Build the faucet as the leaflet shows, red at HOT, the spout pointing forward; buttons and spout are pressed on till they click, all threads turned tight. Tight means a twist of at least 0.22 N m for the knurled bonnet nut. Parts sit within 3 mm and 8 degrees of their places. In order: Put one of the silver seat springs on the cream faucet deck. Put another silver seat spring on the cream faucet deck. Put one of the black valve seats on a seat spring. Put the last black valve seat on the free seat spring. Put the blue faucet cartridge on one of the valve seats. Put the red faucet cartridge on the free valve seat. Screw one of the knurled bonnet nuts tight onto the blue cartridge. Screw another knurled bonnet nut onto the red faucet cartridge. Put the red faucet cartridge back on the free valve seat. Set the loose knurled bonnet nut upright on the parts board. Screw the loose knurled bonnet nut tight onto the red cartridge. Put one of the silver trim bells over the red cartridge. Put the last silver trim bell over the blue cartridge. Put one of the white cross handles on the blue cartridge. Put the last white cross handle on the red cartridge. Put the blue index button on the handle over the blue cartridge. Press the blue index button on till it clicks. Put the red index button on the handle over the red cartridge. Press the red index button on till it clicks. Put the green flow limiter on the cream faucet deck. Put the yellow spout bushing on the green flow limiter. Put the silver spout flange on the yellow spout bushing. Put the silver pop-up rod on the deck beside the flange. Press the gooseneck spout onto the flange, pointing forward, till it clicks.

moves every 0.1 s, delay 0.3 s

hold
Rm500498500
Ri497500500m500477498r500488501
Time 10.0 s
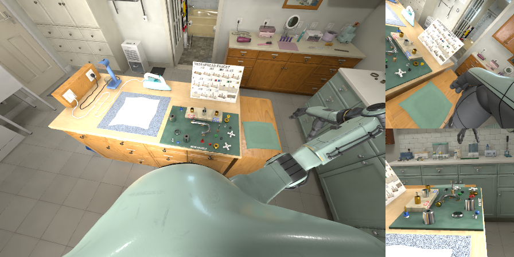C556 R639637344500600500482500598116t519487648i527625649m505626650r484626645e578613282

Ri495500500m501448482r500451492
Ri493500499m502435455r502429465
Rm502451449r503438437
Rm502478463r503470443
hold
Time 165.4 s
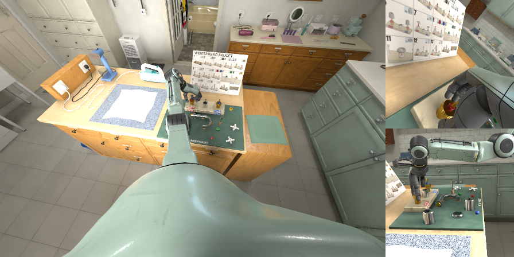C556 R497669428500600500595500530047t519523649i531589650m508589650r486548576e483619329

R500501500500466500500
R500500500500464500500
R500500500501464501500
R500500500501465501500
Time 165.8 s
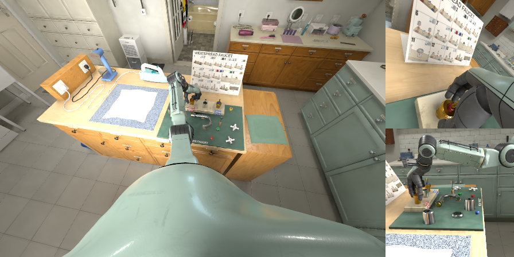C556 R497669427500600499578500562047t519523649i530589650m508589650r486549579e487630320

R500500500500465501500
R501500500500465501500
R501500500500466501500
R500500500500466501500
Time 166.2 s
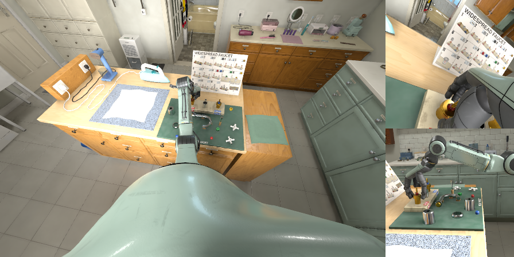C556 R497669427501600500535500594046t519524649i530589650m508589650r486549579e495637315

R500500500500466501500
R500500500500466501500
R500500501500466501500
R501500501499466501500
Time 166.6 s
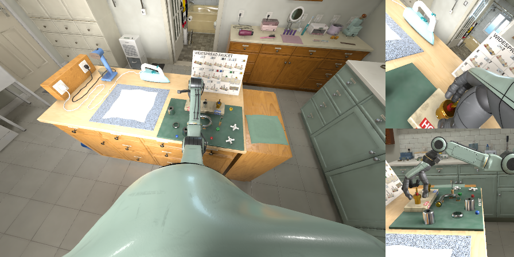C556 R497669427501600500482500598046t519524649i530589650m508589650r486549579e502635316

R500500500499466501500
R500499500500475501500
hold
hold
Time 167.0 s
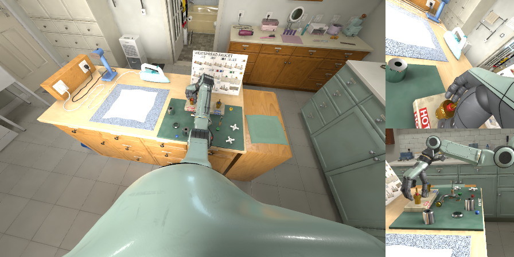C556 R497669428501600500436500577046t519524649i530589650m508589650r486549579e509625325

R499499499499500500500
hold
Rt500501500m500499500
R500501500t500504500i500497500m500496500
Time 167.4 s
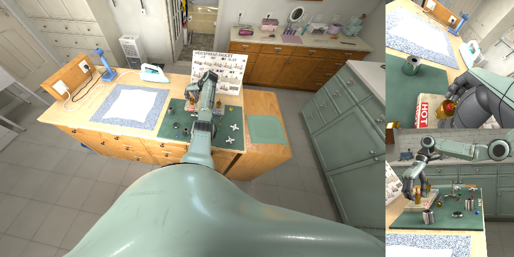C556 R497669427500600500425500566046t519524649i530589650m508589650r486549579e510622327

Rt500506500i500495500m500495500
Rm500495500
Rt500505500i500495500m500495500
Rt500499500i500495500m500495500
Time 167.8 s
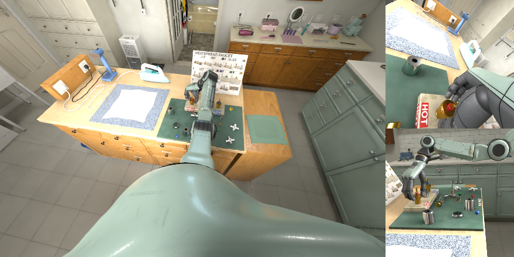C556 R497669427500600500424500565043t519526649i530587650m508587650r486549579e510621327

Rt500499500i500495500m500495500
Rt500502500i501500500m500499500
Rt501514497i500497499m500496498r500500499
Rt502523494i499493497m500492496r500500496
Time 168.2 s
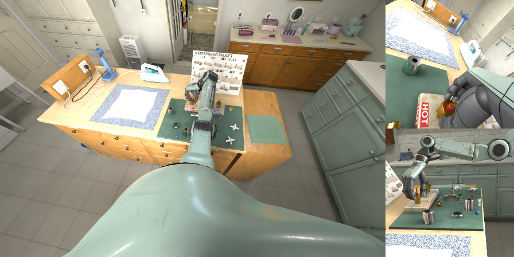C556 R497669427500600500424500566035t519528649i530582650m508581650r486549579e510621327

Rt502524493i498490497m500491496
R499499500500509500500t502518495i499492498m500492497r500500496
R499499501500523500500t502520495i499491498m500491497r500500497
R499499500501532500500t503523494i499490498m499490497r500500497
